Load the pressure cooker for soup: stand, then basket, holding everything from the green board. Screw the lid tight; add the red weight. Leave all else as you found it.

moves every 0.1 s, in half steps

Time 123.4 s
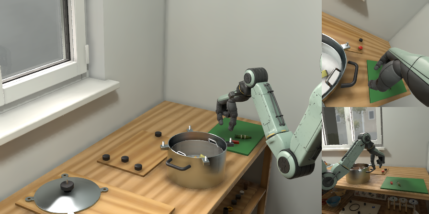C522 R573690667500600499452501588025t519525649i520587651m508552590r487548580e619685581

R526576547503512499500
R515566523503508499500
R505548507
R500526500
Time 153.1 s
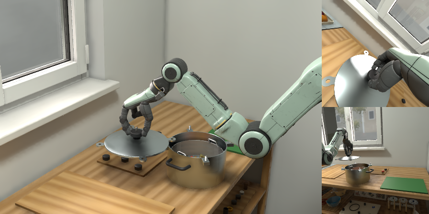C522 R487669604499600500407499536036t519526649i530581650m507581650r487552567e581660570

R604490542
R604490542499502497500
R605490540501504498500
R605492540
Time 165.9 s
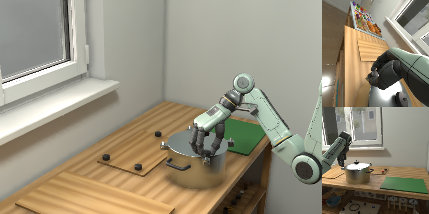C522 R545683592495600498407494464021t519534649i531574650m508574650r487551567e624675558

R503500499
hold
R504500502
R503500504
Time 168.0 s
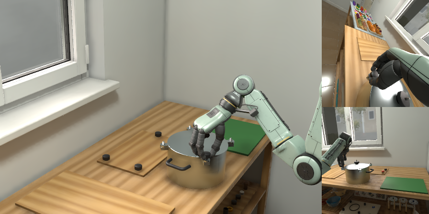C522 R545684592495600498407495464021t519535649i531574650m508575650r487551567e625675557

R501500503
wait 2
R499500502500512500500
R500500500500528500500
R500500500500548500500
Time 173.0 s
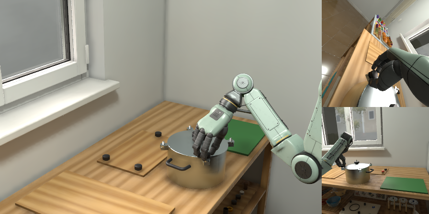C522 R546684592483598511428495431032t520531648i531582650m508582649r487548579e624675559

R500500500500502500500t500503501i500495500m500496501
R498500499500506500500t500504501i500494500
R499500497498508499500t500504500i500494500m500495500
R501500498498508499500t499506500i500499500m500494500
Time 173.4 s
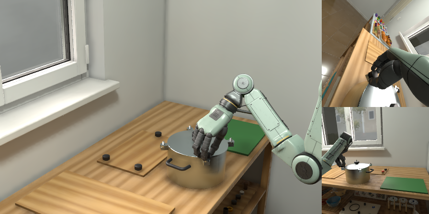C522 R546684592484598511425495434025t520533649i531576650m508578650r487548579e624675558

R500500500498516499500t500502499i499498499m500498499
R500500500498526499500t501506499i499496499m500497499
R500500500496544498500t502509498i499495499m499496498r500500497
R498500499495562497500r500500496
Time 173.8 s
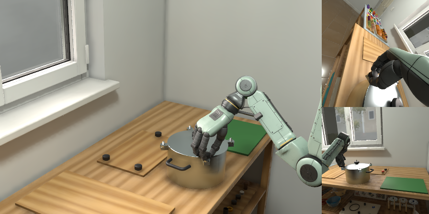C522 R546684592487598512413495451023t519535649i531576650m508577650r487548579e628676554

R498500499491572495500
R498500499487574498500t502510497i499494498m500495498r500500497
R499500502488572501500t502510497r500500497
R500500500488572501500r500500497
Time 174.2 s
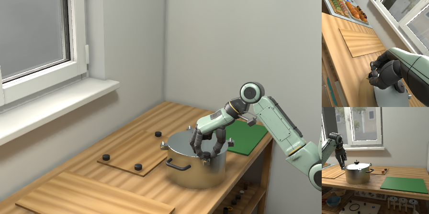C522 R546684592495600508400495504022t519535649i531576650m508577650r487548574e635676547

R500500500487570503500r500501497
R502500501488568505500r500501497
R502500501489568508500r500501497
R502498501489566508500
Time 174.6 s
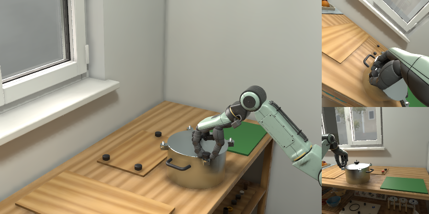C522 R546684592494600501417495555022t519536648i531576650m508576650r487549570e640676545

R502498501491564509500i499493498r500501498
R501498498493566510500
R501498498493568510500
R501498498495568511500r500502499
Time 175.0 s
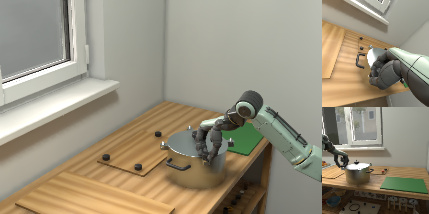C522 R546684592487599499455495589022t519536648i531576650m508576650r487550568e640676547

R502498496497570510500
R502498496498572508500
R499498497499572506500
R499498497500548504500
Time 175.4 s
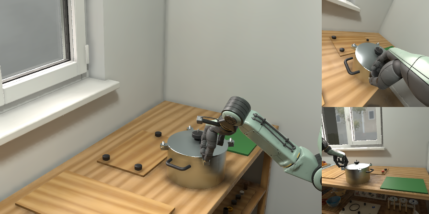C522 R546684592481598507508495600022t519536648i531576650m508576649r487552567e631676549

R501498498499518502500
hold
hold
R500498500500496500500t501508498i499493498m500497499
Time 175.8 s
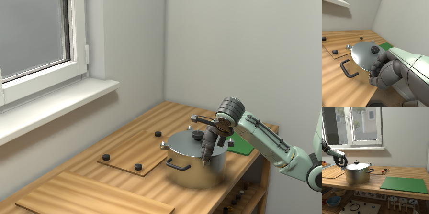C522 R546684592481598508516495599021t520536648i531576650m508576649r487552567e628676549

R500498500500492500500t500503499i499497499m500499499
R500498500500490500500t500499500i500501500m500501500
R500498500501484498500
R500498500500464496500i500501500m500501500
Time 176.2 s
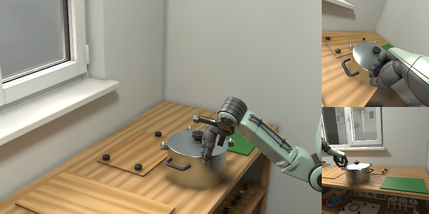C522 R546684592482598507508495600024t520534648i531578651m508577649r487552567e630676549

R499498502500446496500t500499500i500501500m500501500
R499498502501436494500t500498500i500502500m500503500
R499500502504432493500t500496500i500503500m500504500
R499500502505432491500t500497500m500504500
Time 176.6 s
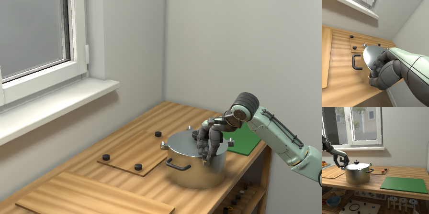C522 R545684592486599500462495592029t519532648i531580651m508580649r487552567e639676547

R498500499507434490500t500499500i500502500m500502500r500499502
R498500499509434491500r500498506
R500500500509434491500
R500500500510434494500i500500499r500499507
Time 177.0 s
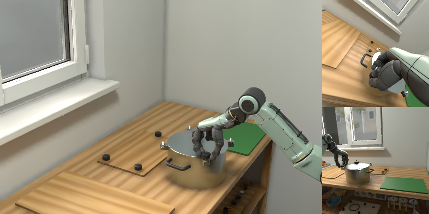C522 R545684592494600500421495561032t519531648i531582651m508582649r487550572e640676545

R500500500512434495500r500499506
R500502500512434495500r500498505
R500502500513432496500r500499503
R501500498514430498500
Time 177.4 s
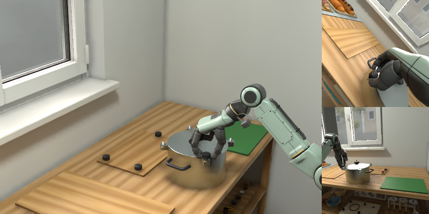C522 R545684592496600508401495514032t519531648i531582650m508582649r487548579e636676546

R503500499512430499500r500500501
R503500499511430501500
R502500501510432503500
R502500501507432504500
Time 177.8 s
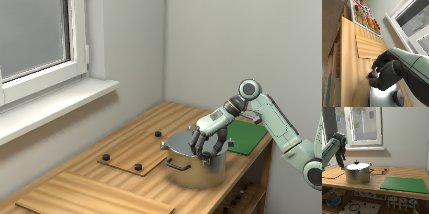C522 R546684592489598513408494461032t519531648i531582650m508582649r487548580e630676552

R504500502505432503500
R503500504504452502500
R501500503501480498500
hold
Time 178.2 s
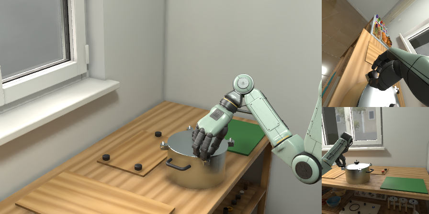C522 R546684593482598511428495431032t519531648i531582650m508582649r487548580e624675559

hold
hold
R498502499500502500500
R498502499500506500500t500503500i499497500m500497500
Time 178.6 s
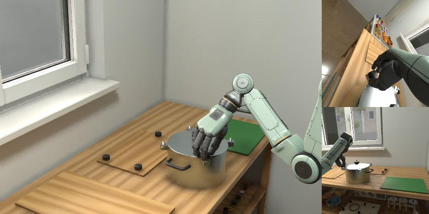C522 R546684592483598511427495432032t519531648i531582650m508582649r487548580e624675559

R500500500498508499500t500504500i499496500m500496500
R500500500498510499500t500504500
R500500500498520499500t500499500i500496500m500496500
R499500497498530499500i500496500m500496500
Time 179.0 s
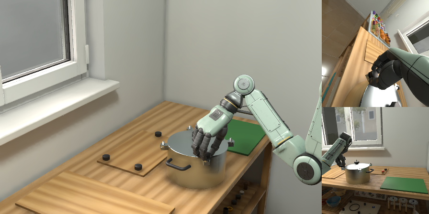C522 R546684592485598511421495439025t519534649i530578650m508578650r487548580e625675557

R499500497496548498500m500501500
R498500499493566496500t501503500i500501500m500500499
R497498501490574497500t501507499i500500499m500498499r500500498
R497498501489574499500t501511498i500498499m500495499r500500496
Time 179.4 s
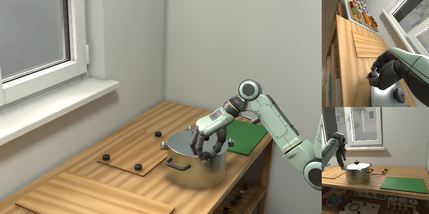C522 R545684592493599511402495481024t519534649i531577650m508578649r487548579e632676550

R499500502488572501500i499496499
R499500502487570503500m500495499r500500496
R499500502487570504500t501509498i499495499r500500497
R499500502488568505500r500500497
